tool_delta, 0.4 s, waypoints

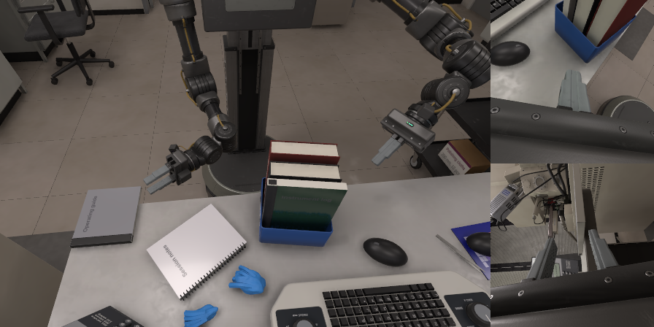R -266 646 450, -74 0 -68, -10 99 11, 47. L 341 511 439, -61 67 -42, -56 0 83, 0. Camera 666, 1 77 64, 100 -1 0

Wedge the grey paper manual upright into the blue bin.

R500506502499506508500 L501500500
